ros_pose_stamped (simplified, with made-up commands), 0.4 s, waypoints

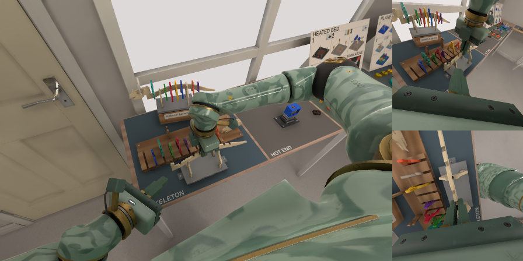R 365 -206 121, 0 0 -100, -100 9 0, 6. L 299 -42 190, 44 -77 -46, -87 -49 0, 0. Base. Head -28 52. Camera 98 -35 642, 54 -29 -79, -48 -88 0
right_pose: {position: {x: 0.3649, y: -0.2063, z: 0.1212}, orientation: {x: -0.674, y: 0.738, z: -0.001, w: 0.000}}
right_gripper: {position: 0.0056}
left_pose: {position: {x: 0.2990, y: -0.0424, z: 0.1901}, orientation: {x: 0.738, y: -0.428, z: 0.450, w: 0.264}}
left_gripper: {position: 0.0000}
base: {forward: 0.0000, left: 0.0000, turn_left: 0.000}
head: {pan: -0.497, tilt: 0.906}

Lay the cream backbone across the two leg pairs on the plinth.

right_pose: {position: {x: 0.3634, y: -0.2099, z: 0.0993}, orientation: {x: -0.674, y: 0.739, z: -0.003, w: 0.001}}
right_gripper: {position: 0.0000}
left_pose: {position: {x: 0.3002, y: -0.0429, z: 0.1902}, orientation: {x: 0.738, y: -0.428, z: 0.449, w: 0.264}}
base: {forward: 0.0001, left: 0.0002, turn_left: 0.000}
